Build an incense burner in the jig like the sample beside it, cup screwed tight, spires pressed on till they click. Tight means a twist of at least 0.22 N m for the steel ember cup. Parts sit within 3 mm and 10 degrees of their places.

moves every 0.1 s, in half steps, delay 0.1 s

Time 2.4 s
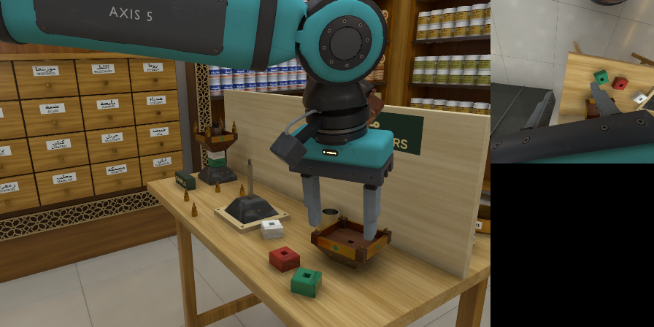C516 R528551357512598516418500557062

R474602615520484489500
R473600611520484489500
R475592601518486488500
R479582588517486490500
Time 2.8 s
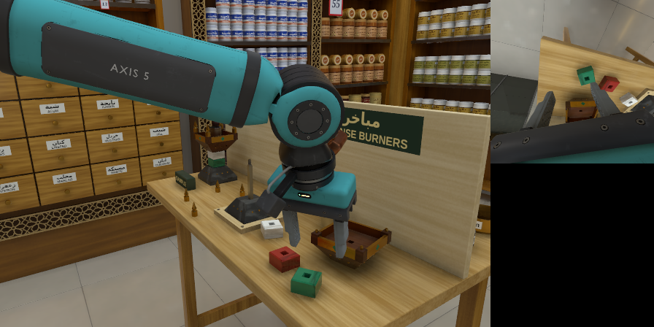C516 R524567375516595527413500550062

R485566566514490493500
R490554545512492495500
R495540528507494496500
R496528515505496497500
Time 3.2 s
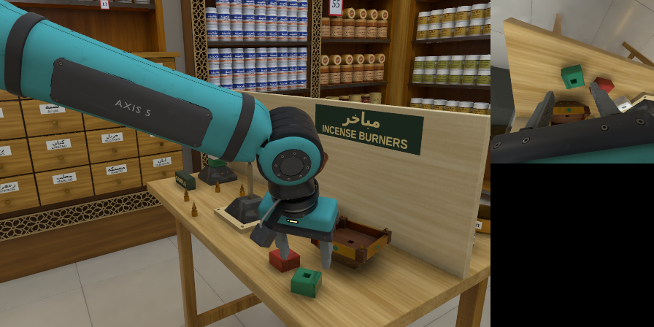C516 R522579385517592535411500545062

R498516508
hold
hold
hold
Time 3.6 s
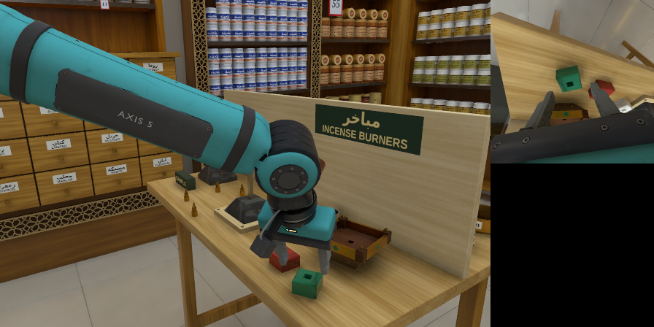C516 R522582386518591536410500544062

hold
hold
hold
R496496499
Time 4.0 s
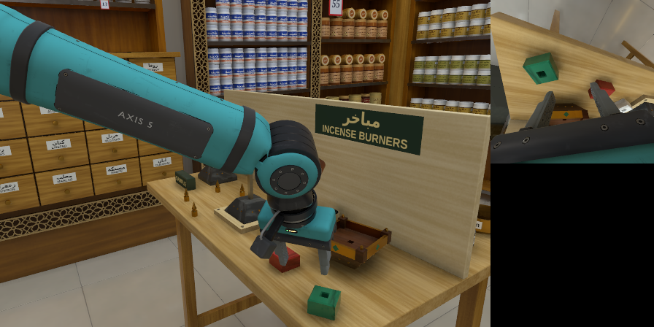C516 R522582386518591536410500544062

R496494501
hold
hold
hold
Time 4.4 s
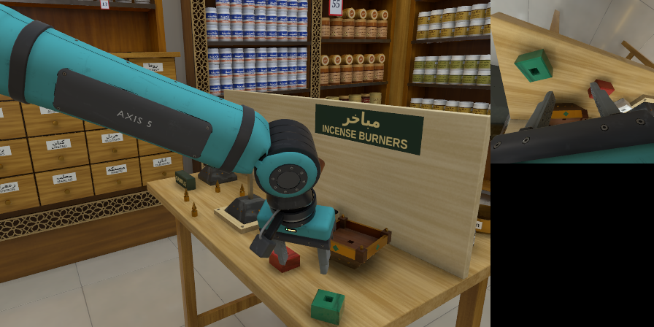C516 R522581387518591536410500544062

hold
R499498498500504500500
R499498496500510500500
R502498492500522500500
R504496491500534500500
R505496489501544498500
